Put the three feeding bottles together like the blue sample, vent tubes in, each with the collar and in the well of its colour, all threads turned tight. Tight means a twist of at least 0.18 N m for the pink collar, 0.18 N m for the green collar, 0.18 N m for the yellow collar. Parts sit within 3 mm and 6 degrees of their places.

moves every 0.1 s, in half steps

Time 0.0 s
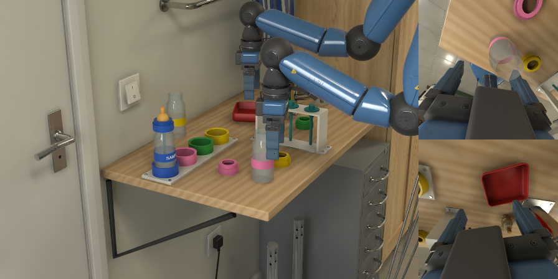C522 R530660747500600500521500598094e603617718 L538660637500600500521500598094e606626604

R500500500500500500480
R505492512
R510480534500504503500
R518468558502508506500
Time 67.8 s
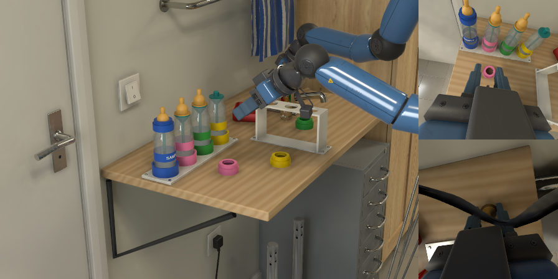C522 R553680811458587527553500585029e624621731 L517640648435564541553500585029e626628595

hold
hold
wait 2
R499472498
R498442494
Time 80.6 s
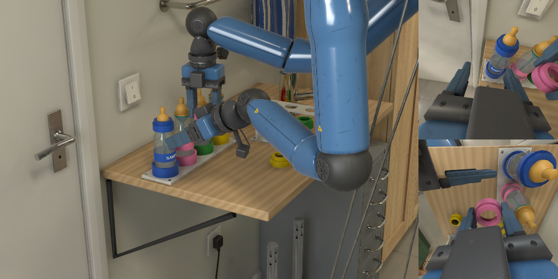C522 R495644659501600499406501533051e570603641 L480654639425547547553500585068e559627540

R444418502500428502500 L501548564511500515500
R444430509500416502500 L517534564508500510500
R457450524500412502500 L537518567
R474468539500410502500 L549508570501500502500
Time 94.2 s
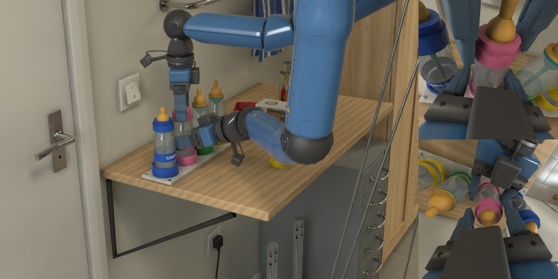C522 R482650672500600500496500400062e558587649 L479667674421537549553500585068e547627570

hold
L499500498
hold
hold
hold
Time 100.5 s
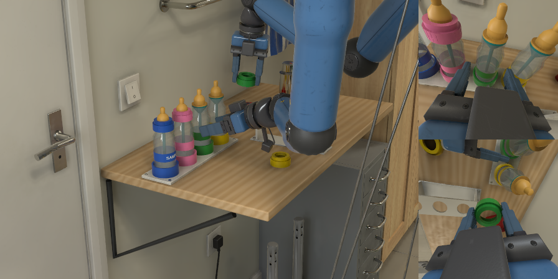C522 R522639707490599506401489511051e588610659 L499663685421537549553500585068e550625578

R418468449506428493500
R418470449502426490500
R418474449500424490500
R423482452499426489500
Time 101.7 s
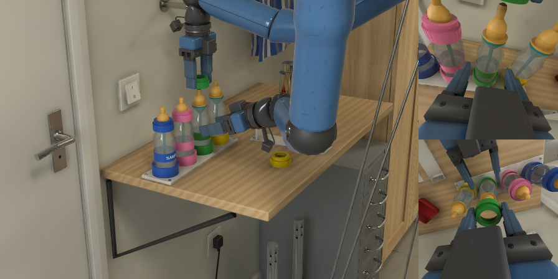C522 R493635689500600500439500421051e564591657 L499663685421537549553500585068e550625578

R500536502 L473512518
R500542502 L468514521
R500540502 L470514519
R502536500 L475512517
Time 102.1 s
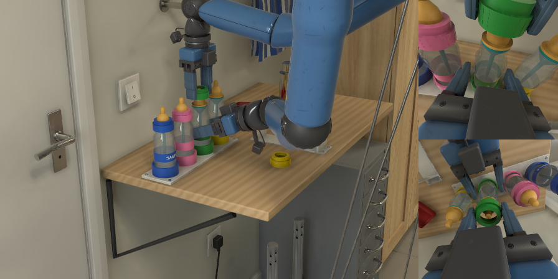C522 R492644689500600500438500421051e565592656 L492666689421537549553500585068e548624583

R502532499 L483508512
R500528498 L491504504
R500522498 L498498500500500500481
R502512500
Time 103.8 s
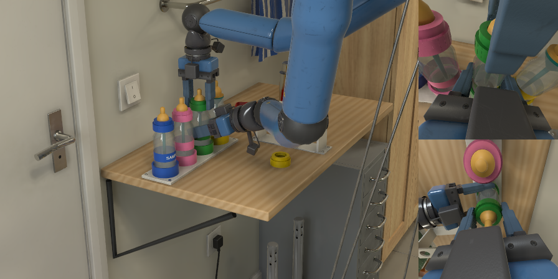C522 R493650689500600500416500554051e565592656 L490667690421537550553500585054e547623586

R500502500500610500500
R500502500500608500500
R500502500502608500500
R500502500502610500500
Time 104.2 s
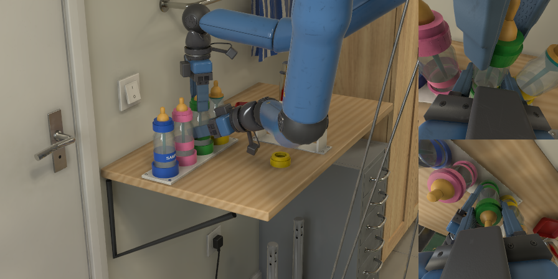C522 R493650689500600500482500598051e565592656 L490667691421537550553499585054e547623586

R500500500500610500500 L500500500498500500500
R500500500500610500500
R500500500502608500500
R500500500502608500500
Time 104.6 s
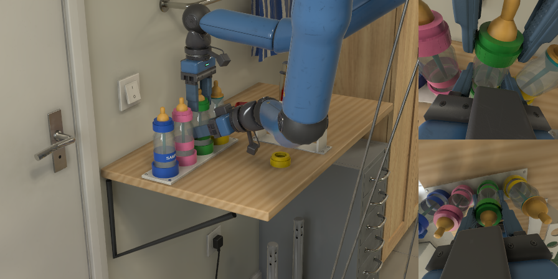C522 R492650689500600500561500579051e566593656 L490667691422537550553499585054e547623585

R500500500500608500500
R500500500500608500500
R500500500502608499500
R500500500500608498500
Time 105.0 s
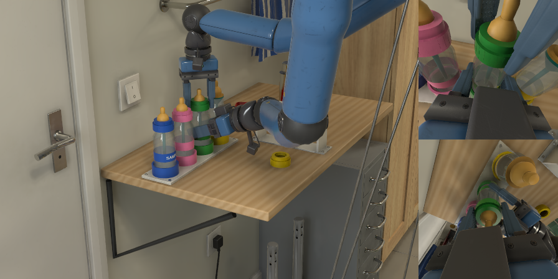C522 R492650689500600500600500509051e566593656 L490667691422538549553499585054e547623585

R502500500500608500500
R502500500500608500500
R502500500500608498500
R500498500500608498500
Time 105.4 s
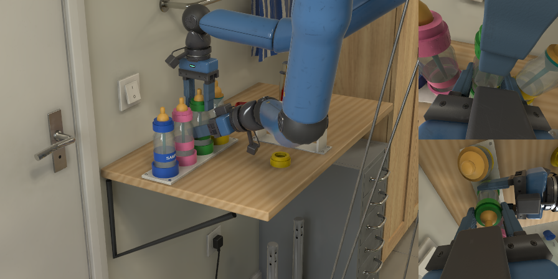C522 R492650689500600500574500433051e565592656 L490667691422538549553500585054e547623586

R500498498500608500500
R500498498500608500500
R500498498500608500500
R500498500500600500500
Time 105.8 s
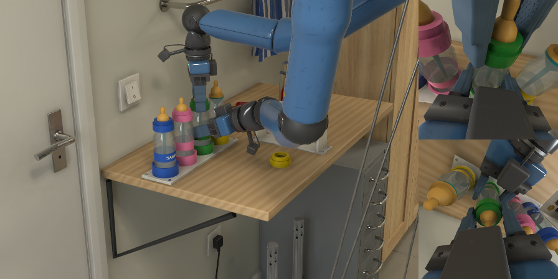C522 R492651689500600500501500400051e565592656 L490667690421537549553500585054e547623585

R500498500500562500500
R500498500500522500500
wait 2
R500498498500500500511
hold
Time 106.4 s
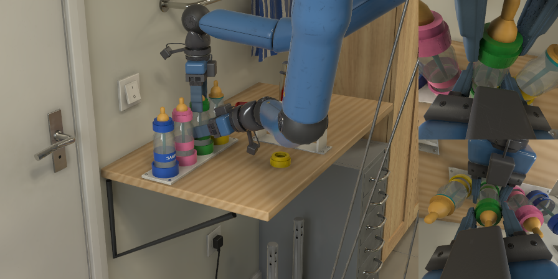C522 R492651689500600500483500402051e565592656 L490667691421537549553500585054e547623585

hold
hold
hold
R502500500
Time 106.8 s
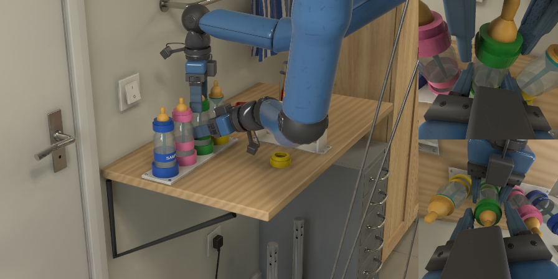C522 R492650689500600500483500401062e565592656 L490667691421537549553500585054e547623586

R501500502500492500500
R500500502500456500500
R500500500500416500500
R500500498500398500500
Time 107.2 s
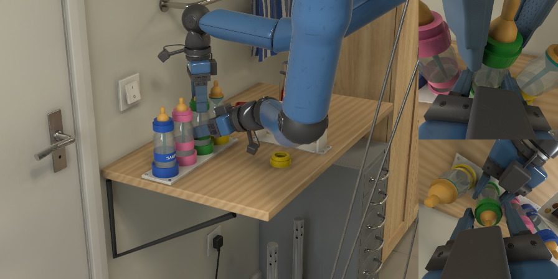C522 R493650689500600500526500403062e565592656 L490667691421538549553500585054e547623586

R500500500500394500500
R500498500500394500500
R500498500500394500500
R500500500500392500500
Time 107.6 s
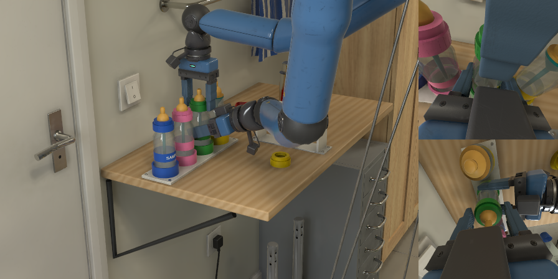C522 R493650689500600500588500453062e565592656 L490667691421537549553500585054e547623586

R500500500500394500500
R500500500500394500500
R500500500500394500500
R500500500498394500500
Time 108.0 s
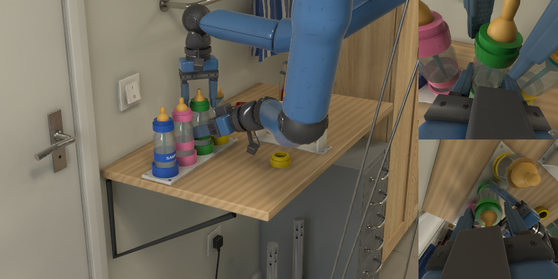C522 R492651689500600500595500532062e566593656 L490667691421537549553500585054e547623586

R500498500498394500500
R500498500500394500500
R502500500500394500500
R500500500500394500500
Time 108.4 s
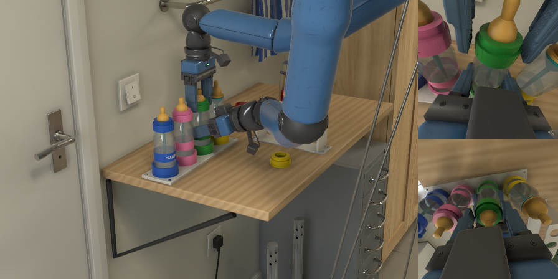C522 R493650689500600500542500591062e566593656 L490667691421537549553500585054e547623586

R500500500500394500500
R500500500500394500500
R500500500500394500484
R500498500500394500500
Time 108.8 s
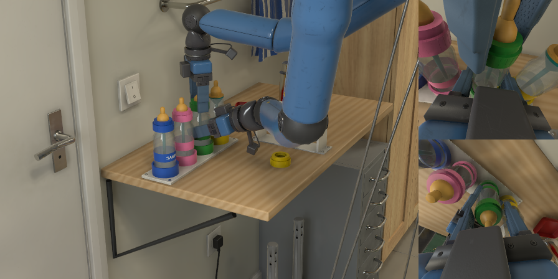C522 R492650689500600500464500593062e565592656 L490667691421537549553500585054e547623586

R500498498500400500500
R500500500500438500500
R500500500500478500500
hold
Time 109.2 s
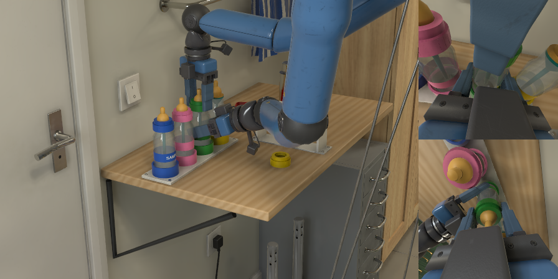C522 R492650689500600500431500573051e565592656 L490667691421537549553500585054e547623586

R502500500500508500500
R500500500500546500500
R500500500500586500500
R500500500500602500500
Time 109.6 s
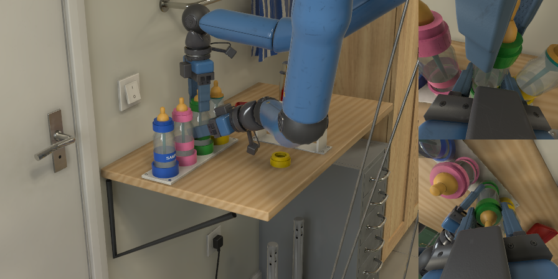C522 R492650689500600500469500595051e565592656 L490667691421537549553500585054e547623586

R500500500500606500500
R500500500500606500500
R500500500500606500500
R500498500502606500500
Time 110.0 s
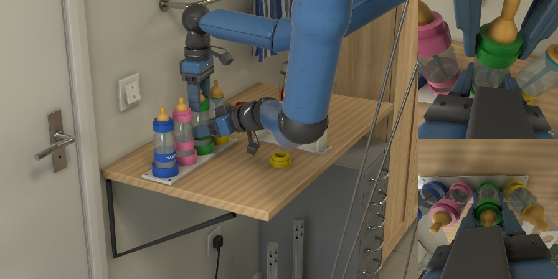C522 R492651689500600500547500588051e565592656 L490667691421537549553500585054e547623585

R500498500502606500500
R500498500500606500500
R500498500500606500500
R500498498500606500500
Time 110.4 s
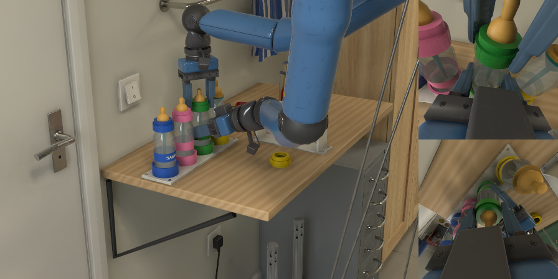C522 R492651689500600500596500526051e565592656 L490667691422537549553500585054e547623585

R500498498502606500500
R500498498500606500500
R500498500500606500500
R500498500500606500500
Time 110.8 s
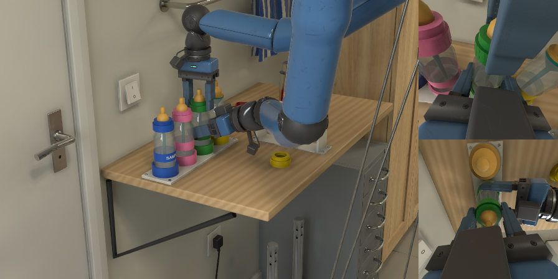C522 R492651689500600500586500448051e565592656 L490667690421537549553500585054e547623585

R500498500500606500500
R500498500500606500500
R500496500502604500500
R500496498502588500500
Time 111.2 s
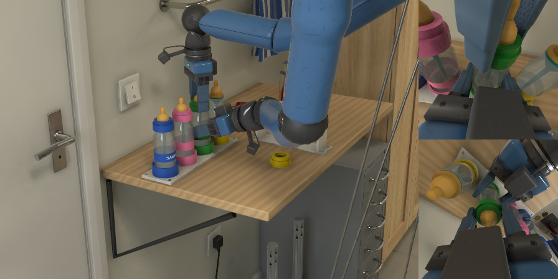C522 R493651689500600500524500403051e565592656 L490667691421537549553500585054e547623585

R500496500502572500500
R500498500500558500500 L500502500
R500498500500548500500
R500498498500530500500
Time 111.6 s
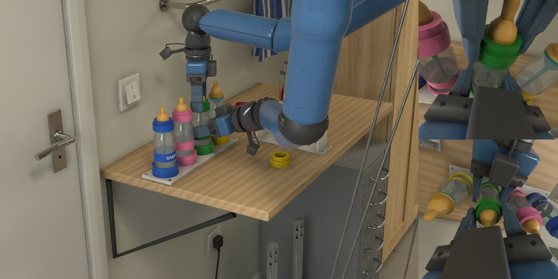C522 R492651689500600500486500401052e565592656 L490667691422537551554500584054e547623585

R502498499500512500500
hold
hold
R500498500500502500511 L498500500498498500514
hold
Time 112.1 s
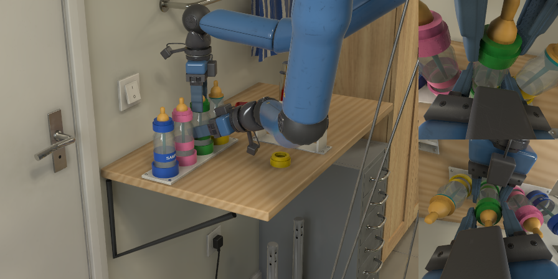C522 R492651689500600500483500401051e566593656 L490667691422537550554500584054e547623585

hold
hold
hold
hold
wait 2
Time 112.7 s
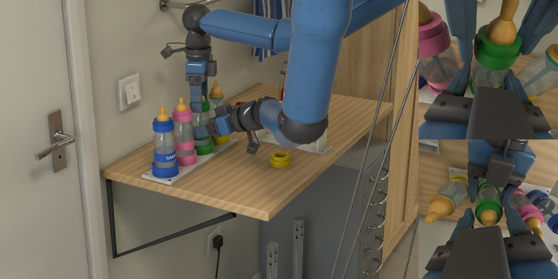C522 R492650689500600500483500402062e566593656 L489667691422538549553501585068e547623586

R500476498 L519492488
R502452499500494500500 L537482476
R508438500500462500500 L542478471
R516440500501428502506 L538480470502500500500
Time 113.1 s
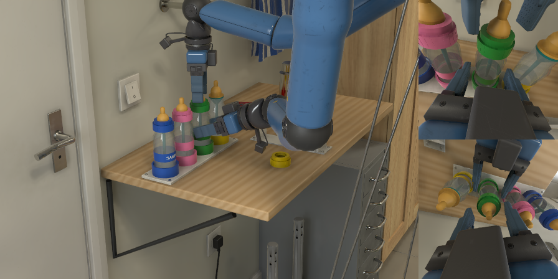C522 R493642689500600500495500400062e566593656 L496664687422538549553500585068e549625580

R529458499503416505500 L522486460506498501500
R544484499505414505500 L504492450509500504500
R557512494507412504500 L482496432513500505500
R568534484508410502500 L468500414513500505500
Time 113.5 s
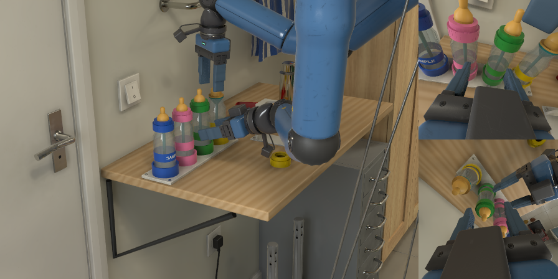C522 R502637689495600503557505418062e574602654 L497662675421533551553496585068e550627567

R574550475506408500500 L470502406505500503500
R576558467505406497500 L476502405496500499500
R575562463503406495500 L485498418489498495500
R576562461502408492500 L495494439485498494500
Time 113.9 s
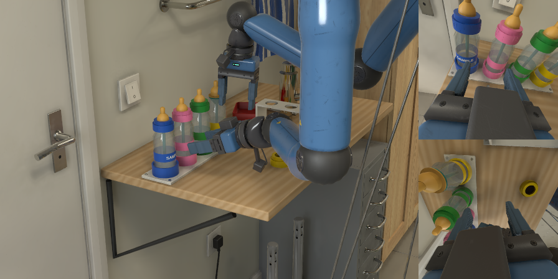C522 R519650682494600503597506476068e590616647 L492662655421534551553497585068e552628548

R578558460500408492500 L498496467490500498500
R581552458500406492500
R578544462500406494500 L500500500
R571540464499408496500
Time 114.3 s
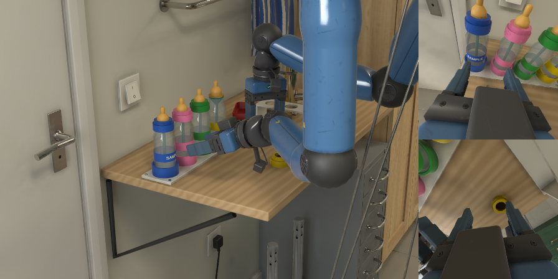C522 R536661673498600501589501545068e606624639 L491662651422537549553500585068e553628544

R552538474501414496500
R531536483500424498500
R514522493498454500500
R504508499498484500500
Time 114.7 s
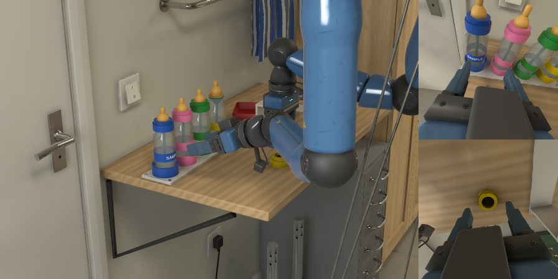C522 R544668669500600500554500584068e615626635 L492662651421537549553500585068e553628544

hold
hold
hold
R500498498
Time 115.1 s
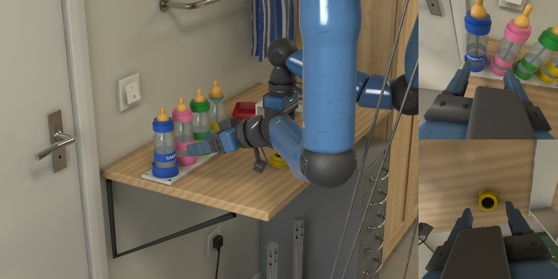C522 R544669669500600500553501585068e615626635 L491662651421537549553500585068e553628545

hold
R499498498
hold
R500498500
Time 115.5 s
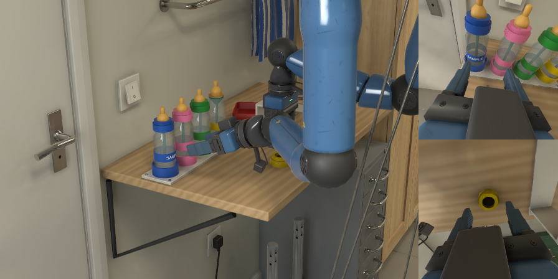C522 R544668668500600500553501585068e615626635 L492662651421537549553500585068e553628545

hold
hold
R500522498
R500544500
R502550500502500499500
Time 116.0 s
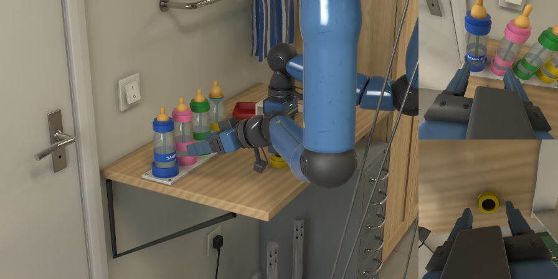C522 R544673668500600500553501585068e615626634 L492662651421537549553500585068e553628545

R502544500
R500536498500500500500
R500526500500500502478
R500514500
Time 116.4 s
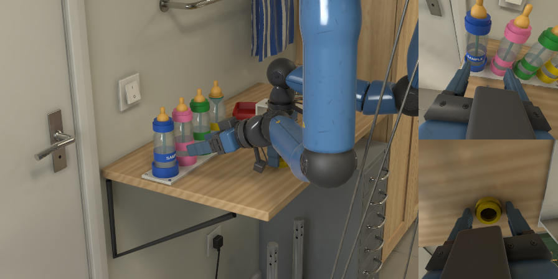C522 R544681668500600500553500585068e616627634 L492662651421537549553500585068e553628545

R500504500500500500500
hold
R500500500
hold
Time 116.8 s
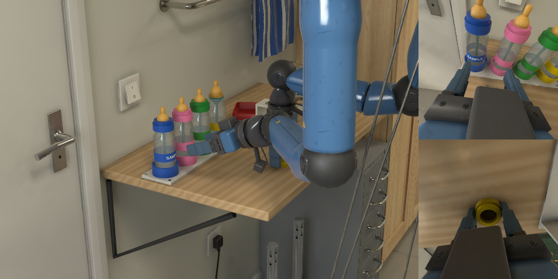C522 R544682668500600500553500585050e616627634 L492662651421537549553500585068e553628545

hold
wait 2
R498482500500490500500
R492460500500476500500
R474444506500452500500
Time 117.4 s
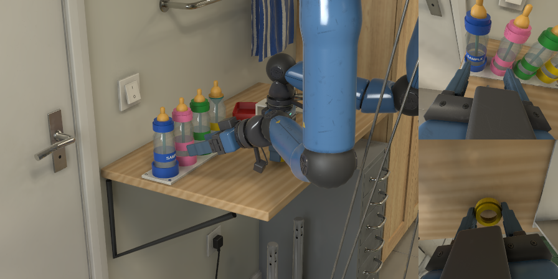C522 R543676669500600500541500591050e616626634 L492662651421537549553500585068e553628545

R454436511501430502500
R438430516501420502500
R431428520503418503500 L501500504
R430428526505416503500 L513498524
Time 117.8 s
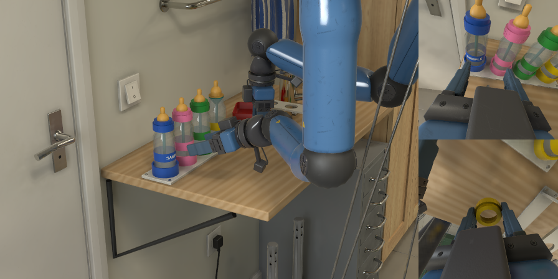C522 R529661672497600502481498598050e603623639 L492662652421537549553500585068e553628545

R430430532505414503500 L525498548498502500500
R435432539508412502500 L538496571500504500500
R439434547508410502500 L547496586500504500500
R441436553508410502500 L549494593500506500500
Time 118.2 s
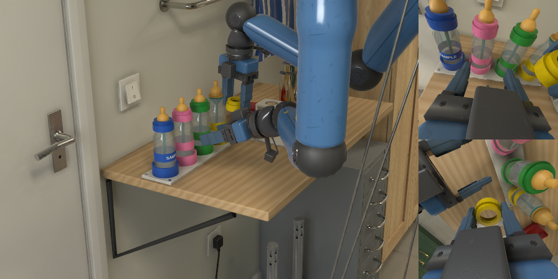C522 R515646682494600503424493564050e588615647 L501661668423537551555500583068e551628557

R446438561508414502500 L549494593
R454442569504424499500 L547496592499504498500
R465448576503434495500 L543498591499504498500
R474462572500432492500 L531502590500504500500
